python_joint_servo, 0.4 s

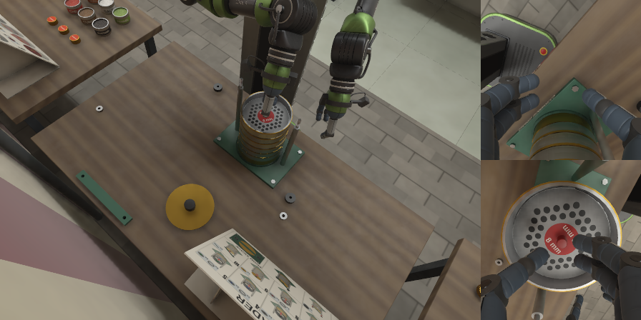R joints -64 -6 118 -33 -90 -128, 295 75 224, -1 -3 -100, -100 -9 1, 25, tips 0 -22 146, 12 21 147, -12 21 147. L joints -2 -48 127 -18 -41 -151, 221 239 126, 0 0 -100, 96 29 0, 44, tips 0 31 145, 12 -30 146, -12 -30 146. Torso joints 751. Base. Camera 788 147 851, -45 -12 -89, -35 93 6
right.servo_j([-1.110, -0.104, 2.054, -0.583, -1.569, -2.243])
right.gripper.move(0.025)
right.move_thumb(0.000, -0.022, 0.146)
right.move_index(0.012, 0.021, 0.147)
right.move_middle(-0.012, 0.021, 0.147)
left.servo_j([-0.037, -0.840, 2.208, -0.321, -0.722, -2.638])
left.gripper.move(0.044)
left.move_thumb(0.000, 0.031, 0.145)
left.move_index(0.012, -0.030, 0.146)
left.move_middle(-0.012, -0.030, 0.146)
torso.move(0.751)
base.move(0.000, 0.000, 0.000)

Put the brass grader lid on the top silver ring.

right.servo_j([-1.110, -0.100, 2.059, -0.583, -1.578, -2.248])
right.gripper.move(0.036)
right.move_thumb(0.000, -0.031, 0.148)
right.move_index(0.012, 0.030, 0.149)
right.move_middle(-0.012, 0.029, 0.149)
